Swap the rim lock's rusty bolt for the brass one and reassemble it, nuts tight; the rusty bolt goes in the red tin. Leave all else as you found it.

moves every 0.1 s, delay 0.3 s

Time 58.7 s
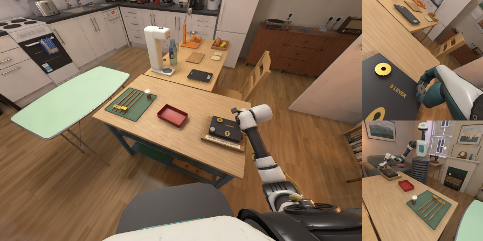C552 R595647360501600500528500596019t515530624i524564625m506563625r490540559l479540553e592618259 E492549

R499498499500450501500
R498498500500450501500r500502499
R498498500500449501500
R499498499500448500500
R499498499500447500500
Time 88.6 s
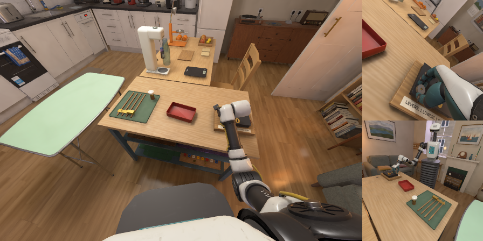C552 R574647369501600500518499598019t515529624i524562626m506564625r490540559l479539553e569625269 E492549

R500498499500443501500
R500498499500444501500
R500498499500445500500
R499499500500447500500r500501499l500501500
R499498499500460500500t500506499i499497499m500497499r500501500
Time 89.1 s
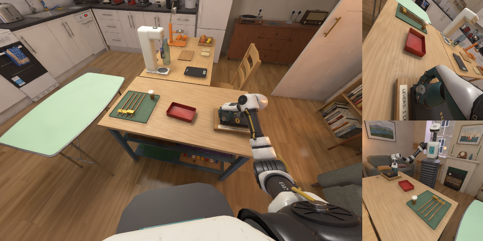C552 R573647369501600500422500563018t515529624i524562626m506564625r490542557l478541551e584613279 E492549

R499498499500478500500t499500500i500501500m500501500r500499500l500499500
R499498498t499498500i500502500m500503500r500499500l500499500
Rt499496500i500504500m500505500
R499498499500512499500t499494500i500509500m500507500r500499502l501500501
R500498499500530499500i499507500m500504500r500499506l501499503
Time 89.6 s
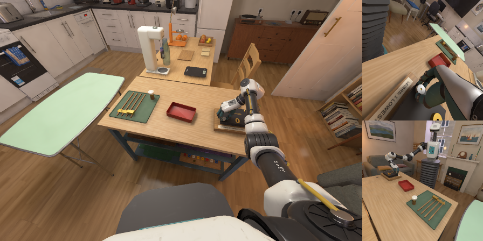C552 R573647369499600500400499496020t516528624i524563626m506564625r490542556l478542551e576600297 E492549

R500498498500545500500t499498500
R500498498500553500500i499500500l501499505
R499498498500556501500t500501500r500500502
R498498499501558501500r500500502l500499504
R498498499501558500500r500500502l500500502
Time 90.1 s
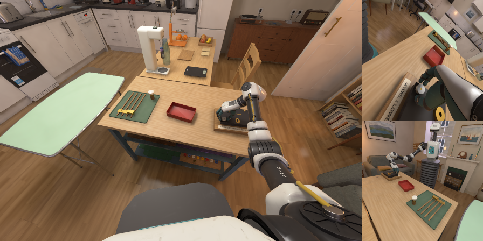C552 R574647369501600500404501527034t515522624i524571626m506570625r490540561l478540554e581607288 E492549

R498499500501558500500r500500502l500500502
R498499500500559500500r500500502
R499499499500561500500
R499498499500562500500
R499499499499564500500
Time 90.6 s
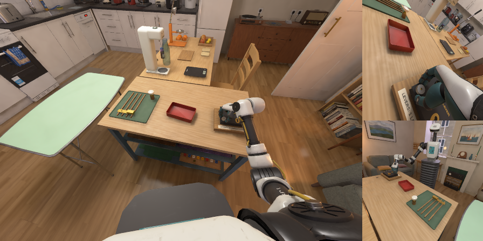C552 R573647369500600500465500594033t515523624i523571626m506570625r490540564l478539559e580620271 E492549

R499499499499565500500
R499499499499566499500
R498499499499567499500
R498498500499567499500t500505500i500494500m500495500
R498498500499566500500
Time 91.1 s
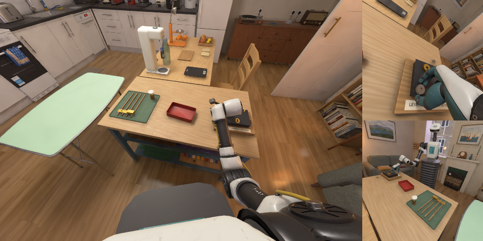C552 R574647369499600501561500579032t515523624i523571626m506570625r490540566l478539559e555626274 E492549

R499497499499562500500t500505500i500493499m500495500
R499497498499540500500t500504500i500493499m500495500
R499497497499517499500t500504500i500499500m500501500
Rt501504499i500498499m500499499
Rt502510497i499496498m500497498r500500498l500500498
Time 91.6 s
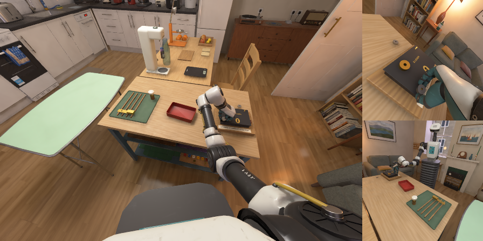C552 R574647369500600502598501483023t515528624i523565626m506566625r490540566l478539559e543612293 E492549

Rt501514496i499493498m500494498r500500497l501500497
R499498500500485501500i499492498r500500497
R500498500500461501500t501514496m500495499r500500497l501501497
R500498499500442500500t501509497i499494498m500497499r500500497
R500498499500434499500t502510497i499493498m500496499l500500498
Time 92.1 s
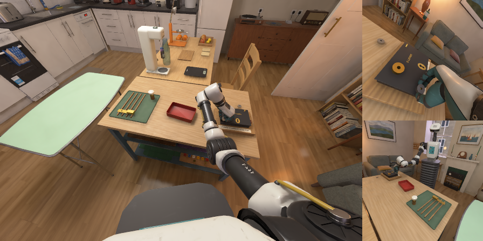C552 R574647369500600501595500468020t515529624i524564625m506563624r490540564l479539558e543609296 E492549

R499498499500434499500t502512497r500501497l500500498
R499498499501433500500t501514496i498492498m500495498l500500498
R499498499501434500500t501512497i499493498m500497499r500501497l500501498
R499498499501435500500t501510497i499494498l500501498
R499498500500436499500t501512497i499493498r500501498
